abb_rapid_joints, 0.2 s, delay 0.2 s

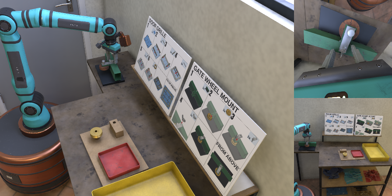R joints 16 -4 105 0 78 -45, 595 -156 104, 0 0 -100, -48 88 0, 50. Base. Camera 176 -1670 1123, 30 70 -65, 92 -39 0
MoveAbsJ [16.3,-3.6,105.3,0.1,78.1,-44.9], vmax, fine, tool0;
g_MoveTo 49.9;
Set_base [0.0,0.0,0.0];

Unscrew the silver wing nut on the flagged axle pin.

MoveAbsJ [13.7,-3.7,104.6,0.2,79.0,-32.6], vmax, fine, tool0;
Set_base [0.1,0.0,0.0];
